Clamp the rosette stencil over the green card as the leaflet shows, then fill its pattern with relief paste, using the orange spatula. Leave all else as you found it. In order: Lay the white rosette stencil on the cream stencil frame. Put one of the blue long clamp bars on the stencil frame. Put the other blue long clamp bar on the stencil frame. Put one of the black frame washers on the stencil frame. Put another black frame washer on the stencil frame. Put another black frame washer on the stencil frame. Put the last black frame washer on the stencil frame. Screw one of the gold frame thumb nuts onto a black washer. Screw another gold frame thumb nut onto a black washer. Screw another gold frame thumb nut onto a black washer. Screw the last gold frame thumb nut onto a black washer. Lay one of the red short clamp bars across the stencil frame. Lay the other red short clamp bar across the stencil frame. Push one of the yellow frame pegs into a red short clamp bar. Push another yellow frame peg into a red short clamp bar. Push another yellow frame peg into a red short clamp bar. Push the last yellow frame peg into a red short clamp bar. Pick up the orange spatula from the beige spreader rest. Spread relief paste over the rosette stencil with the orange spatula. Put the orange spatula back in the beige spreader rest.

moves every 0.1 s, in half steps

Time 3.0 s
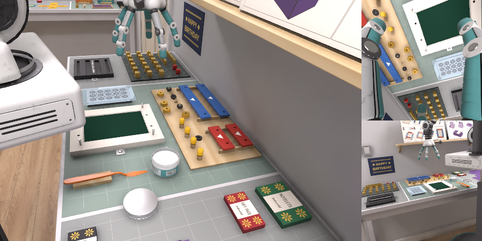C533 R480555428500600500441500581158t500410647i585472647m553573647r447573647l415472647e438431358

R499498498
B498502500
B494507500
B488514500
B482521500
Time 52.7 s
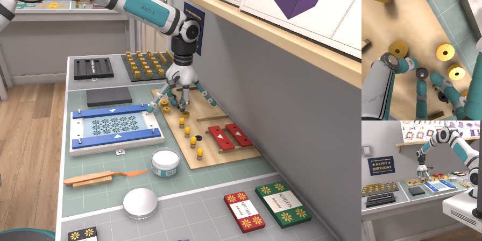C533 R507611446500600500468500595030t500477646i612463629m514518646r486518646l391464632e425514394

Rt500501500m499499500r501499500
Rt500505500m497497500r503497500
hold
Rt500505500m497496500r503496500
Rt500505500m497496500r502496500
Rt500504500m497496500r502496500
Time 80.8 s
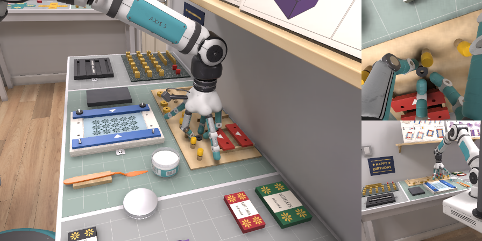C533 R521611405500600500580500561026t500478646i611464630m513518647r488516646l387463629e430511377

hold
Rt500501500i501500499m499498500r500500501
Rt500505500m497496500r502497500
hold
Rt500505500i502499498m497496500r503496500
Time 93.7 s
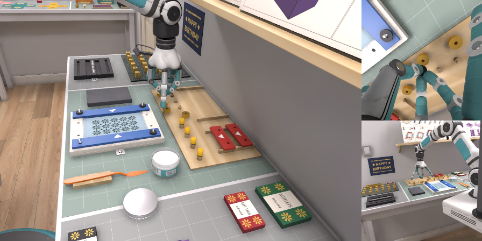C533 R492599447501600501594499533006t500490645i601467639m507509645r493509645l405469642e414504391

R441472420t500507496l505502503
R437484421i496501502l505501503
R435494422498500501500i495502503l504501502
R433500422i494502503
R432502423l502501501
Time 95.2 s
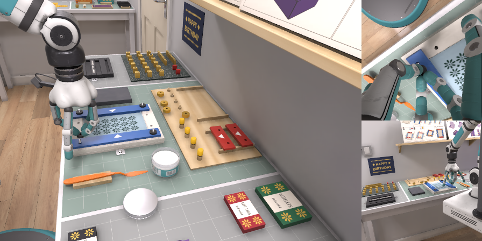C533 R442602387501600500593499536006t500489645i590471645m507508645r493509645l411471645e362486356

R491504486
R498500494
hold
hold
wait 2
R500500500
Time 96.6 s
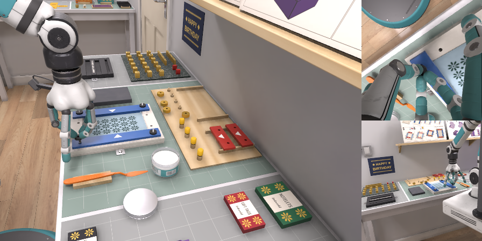C533 R442603386500600500593500536006t500489645i590471645m507508645r493509645l411471645e361486356

R502508499
R499512498
R499514498
R499512498
R500508500
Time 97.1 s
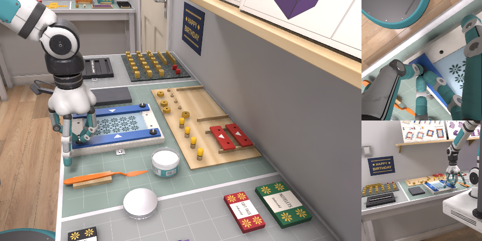C533 R442606386500600501593500536006t500489645i590471645m507508645r493509645l411471645e363486357

hold
R501500497
hold
hold
Ri499500500
Rt500502498i505498497m498498498r502498498l494498497
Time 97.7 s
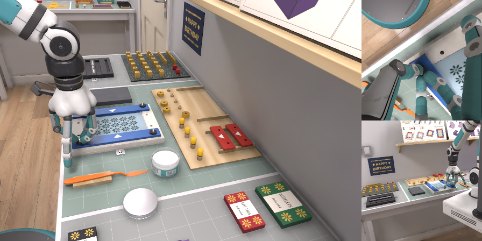C533 R442606386500600501593500536006t500489645i590471645m507508645r493509645l411471645e364486357

Rt500494500i513496492m503505500r498505500l485495491
Rt500489502i521493486m506509502r495509502l482494489
Rt500489502i516495489m506509502r494509502l484495489
Rt500493502i510497492r496506502l489496491
Ri505499496
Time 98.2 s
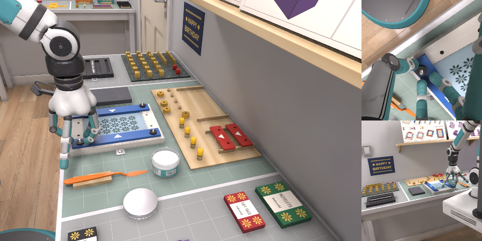C533 R442606386500600501593500536028t500478646i611464631m513517646r487518646l389464631e364486357

Rl497499497
hold
R500496500
R500490500
R503482501500498500500l498499498
R505476503500496500500
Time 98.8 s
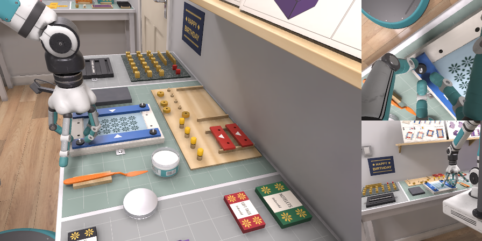C533 R442604387500600501593500536029t500477647i613464629m513518646r487518647l389464631e363486357

R512476511500490500500
R518478517500486500500l499500499
R521488519500484500500
R520496517500486500500
R514502510500490500500
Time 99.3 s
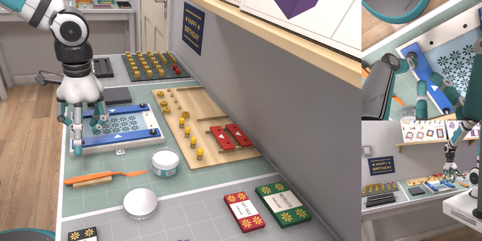C533 R447600391500600500588500547029t500477647i613464629m513518646r487518647l389464631e366486358

R506506505
Rl498499498
hold
hold
Rt500497501i498500501m502503501r498503501l500501500
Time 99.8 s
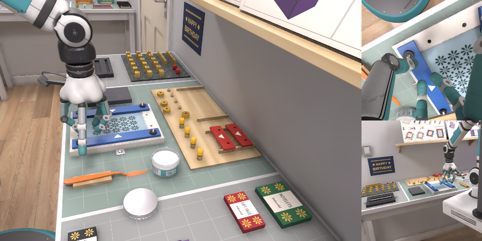C533 R447601392500600500587500549029t500477647i613464629m513518646r487518647l387463629e367485358

Rt500481506i492502507m512516506r488516506l507503506
Rt500460506i483505512m526536506r474535506l517505512
Rt500448500i478507514m534547500r466546500l521507513
Rt500454494i480507511m528539494r471539494l517505509
Rt500471493i488504506l509503503
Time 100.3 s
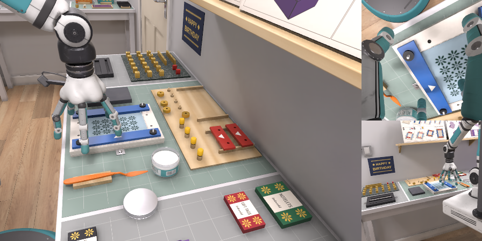C533 R447601392500600500587500549149t500418649i589471645m548566649r451567650l415472649e367485358

Rt500487496m507510496
hold
hold
hold
R504498501500496500500t500509500i496501500m498497500r502498500l502501500
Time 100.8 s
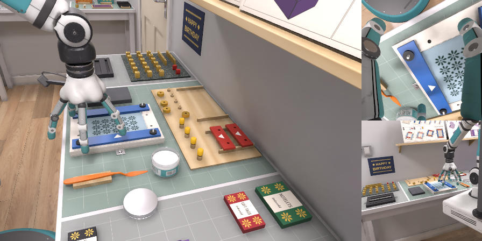C533 R447601392500600500587500549158t500410647i586472647m553572647r447572647l415472647e367485358

R511496507500492500500t500512500i493502500m496494500r504495500l506502500
R520496517500486500500t500511500i491503500m494493500r506492500l509503500
R530498528500476500500t500508500i491503500m494492500r506492500l510503500
R539500538500468500500t500506500i490503500m494492500r506492500l510503500
R548502546502462499500t500504500i490503500m494492500r506492500l510503500
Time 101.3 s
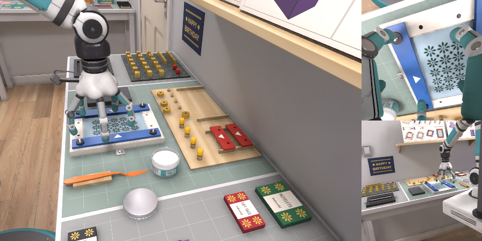C533 R455600399500600500575500567133t500427647i571477647m544560647r456561647l429477647e375485362

R553504548502458499500t500504500i490503500m494491500r506491500l510503500
R554502550500458500500t500505500i490503500m494491500r506491500l510503500
R552500551500458500500t500506500i489504500m494491500r506491500l510503500
R551500549502458499500t500507500i489504500m494491500r507491500l510503500
R553500548502458499500t500508500i489504500m493491500r507491500l510504500
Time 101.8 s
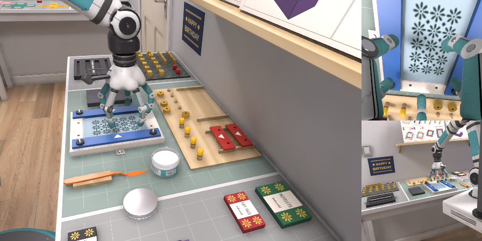C533 R470601414499600500542500591105t500435647i555482647m535547647r466547647l444482647e391488370

R553500548501458497500t500508500i489503500m493491500r507491500l511504500
R551500549501460497500t500508500i489503500m493491500r507491500l511504500
R551500549502460499500t500508500i489503500m493491500r507491500l511503500
R551504549502458499500t500509500i489504500m493491500r507490500l511503500
R551508547501460497500t500510500i489504500m493490500r507490500l511504500
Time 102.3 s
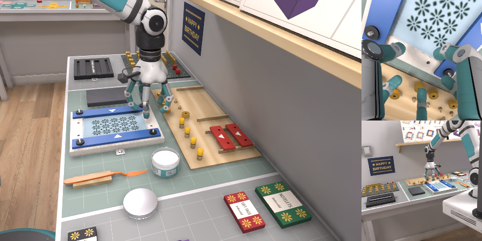C533 R485602428499600500503500600074t500449647i539487647m524534647r476533647l460487647e405495380

R549510548501462497500t500511500i489504500m493490500r507490500l511504500
R546510546502462499500t500511500i489504500m493490500r507491500l512504500
R539512538500468500500t500511499m496495499r504495499l511503499
R529512526499478498500t500511499i494502499m496495499r504495499l506502499
R516510516501486497500t500511500i496501500m497496500r503496500l504501500
